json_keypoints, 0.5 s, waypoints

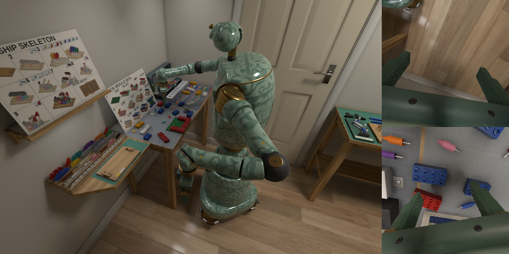R 543 -283 71, 0 0 -100, -24 97 0, 78. L 216 470 84, 0 0 -100, 0 100 0, 110. Base. Camera 121 941 792, 14 -78 -61, -98 -18 0
{"right": {"points": [543.3, -283.5, 190.5, 554.9, -330.8, 70.5, 531.5, -236.1, 70.6]}, "left": {"points": [215.8, 470.1, 203.6, 215.6, 534.6, 83.3, 215.4, 404.6, 83.9]}, "base": [0.0, 0.0, 0.000]}

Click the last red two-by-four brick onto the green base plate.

{"right": {"points": [584.2, -320.4, 179.8, 569.1, -367.1, 59.9, 600.7, -274.8, 59.7]}, "base": [0.2, 0.0, 0.000]}
